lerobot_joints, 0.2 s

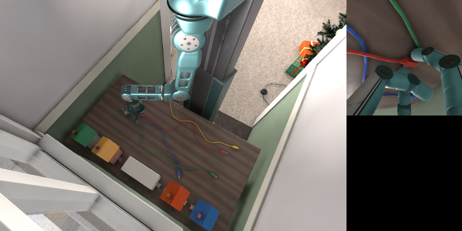R joints 48 -4 91 5 -102 21, 274 -236 12, 15 -39 -91, 33 -84 42, 31, tips 0 30 106, 18 11 153, -18 11 153. Torso joints 753. Base. Camera 463 308 1083, -29 -29 -91, -70 72 -1
{"j1.pos": 48.3, "j2.pos": -3.6, "j3.pos": 91.3, "j4.pos": 5.3, "j5.pos": -101.7, "j6.pos": 20.9, "grip.pos": 21, "thumb_x.pos": 0.0, "thumb_y.pos": 29.8, "thumb_z.pos": 106.1, "index_x.pos": 18.2, "index_y.pos": 10.5, "index_z.pos": 152.6, "middle_x.pos": -18.4, "middle_y.pos": 10.6, "middle_z.pos": 152.7, "t1.pos": 752.8, "forward.pos": 0.0, "left.pos": 0.0, "turn_left.pos": 0.0}

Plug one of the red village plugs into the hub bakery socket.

{"j1.pos": 48.6, "j2.pos": -3.5, "j3.pos": 91.3, "j4.pos": 5.1, "j5.pos": -101.8, "j6.pos": 20.2, "grip.pos": 22, "thumb_x.pos": 0.0, "thumb_y.pos": 29.8, "thumb_z.pos": 106.1, "index_x.pos": 18.9, "index_y.pos": 11.1, "index_z.pos": 153.1, "middle_x.pos": -19.4, "middle_y.pos": 11.6, "middle_z.pos": 152.6, "t1.pos": 752.7, "forward.pos": 0.1, "left.pos": 0.0, "turn_left.pos": 0.0}
